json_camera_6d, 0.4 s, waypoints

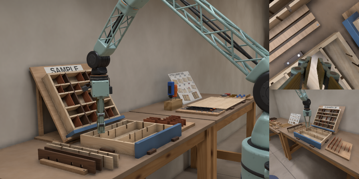R -166 190 1570, 2 99 13, -21 -13 97, 18. Camera 477, -2 -99 -12
{"arm": {"position": [-0.166, 0.190, 1.570], "rotation": [-0.978, 0.049, -0.204, -0.209, -0.126, 0.970], "gripper": 0.018}}

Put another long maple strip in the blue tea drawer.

{"arm": {"position": [-0.206, 0.204, 1.467], "rotation": [-0.960, -0.012, 0.280, 0.279, -0.121, 0.952], "gripper": 0.018}}
